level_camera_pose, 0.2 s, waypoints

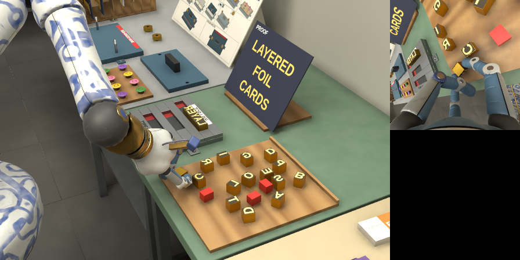R -57 662 882, 43 75 50, -50 66 -56, 36, tips 0 28 103, 21 12 147, -21 12 146. Base. Camera 689, -2 54 84, 100 4 0
R486666471543575550450566444036t500500500i500500500m500500500 B500500500

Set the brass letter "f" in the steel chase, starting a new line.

hold
